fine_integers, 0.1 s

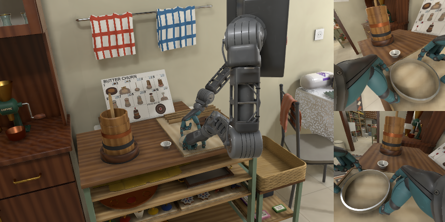R 342 -158 27, -17 39 -91, 93 38 -1, 54, tips 15 0 124, 15 94 125, 7 44 74, -10 40 66. L 292 -25 26, 15 -39 -91, -93 -36 1, 54, tips 16 1 125, 15 -94 125, 6 -44 75, -10 -40 67. Base. Camera -45 1188 749, 33 -86 -38, -94 -32 -8
34208,-15848,2724,-15417,-22844,-3325,5406,1492,-35,12446,1499,9376,12514,651,4366,7419,-1003,4032,6570,29190,-2512,2586,23542,-16048,5092,5431,1551,60,12451,1502,-9384,12540,599,-4357,7468,-985,-4023,6658,0,0,0

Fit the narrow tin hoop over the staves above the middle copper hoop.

33859,-15047,2523,-15441,-22861,-3323,5434,1494,-56,12442,1503,9394,12512,630,4367,7448,-1004,4032,6560,29536,-3370,2300,23535,-16039,5096,5457,1543,79,12447,1503,-9459,12588,600,-4424,7418,-983,-4023,6676,-16,-5,-1
